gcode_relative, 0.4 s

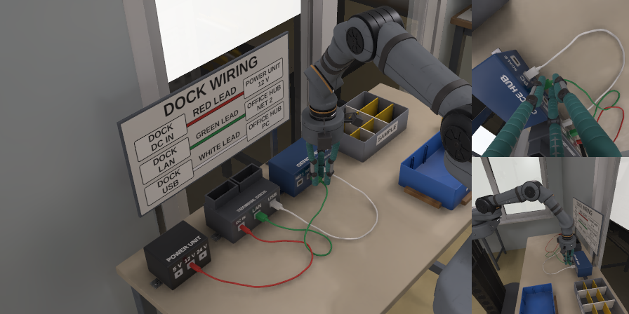R 621 -216 49, 0 0 -100, -99 -17 0, 21. Base. Camera -48 754 1039, 56 -56 -61, -74 -67 -7

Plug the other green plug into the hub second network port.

G91 G1 X9.0 Y0.1 Z0.2 A0.2 B-0.7 C-1.2 S11.4
